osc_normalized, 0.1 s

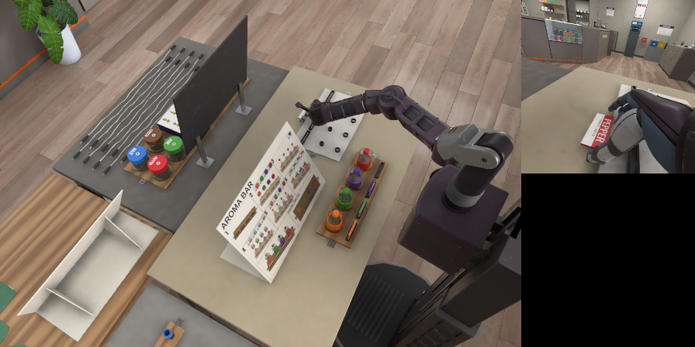R 671 -323 19, 53 2 -85, 9 -100 3, 49, tips 13 -2 105, 13 81 106, 5 37 62, -8 33 56, -18 33 50. Base. Camera 91 569 1201, 39 -39 -83, -78 -62 -8

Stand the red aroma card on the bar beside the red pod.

[0.000, 0.000, 0.000, 0.000, 0.000, 0.000, -0.20, 0.000, 0.000, 0.000, 0.000, 0.000, 0.000, 0.000, 0.000, 0.000, 0.000, 0.000, 0.000, 0.000, 0.000, 0.000, 0.000, 0.000, 0.000]
